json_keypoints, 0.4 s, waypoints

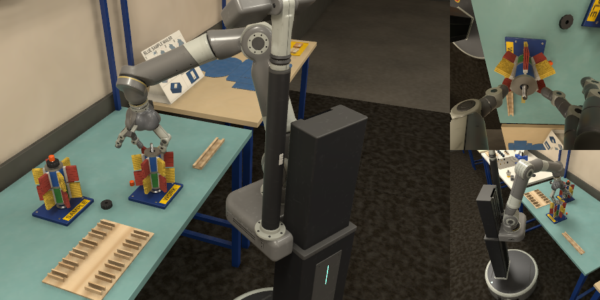R 442 276 209, 17 -20 -96, 83 56 2, 65, tips 0 -45 176, 30 111 167, 0 43 178, -30 117 163. Base. Camera -800 831 986, 70 -49 -51, -58 -82 -1
{"arm": {"points": [422.3, 300.4, 324.9, 407.1, 252.1, 208.0, 477.5, 300.0, 210.1], "thumb": [0.0, -45.4, 175.7], "index": [30.3, 111.3, 167.0], "middle": [0.0, 43.2, 178.1], "ring": [-30.3, 117.0, 163.4]}, "base": [0.0, 0.0, 0.000]}

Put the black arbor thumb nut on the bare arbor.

{"arm": {"points": [386.6, 359.0, 338.1, 385.7, 312.4, 219.4, 427.3, 387.6, 220.7], "thumb": [0.0, -45.5, 175.7], "index": [30.3, 124.3, 157.2], "middle": [0.0, 43.9, 178.1], "ring": [-30.3, 124.9, 156.6]}}
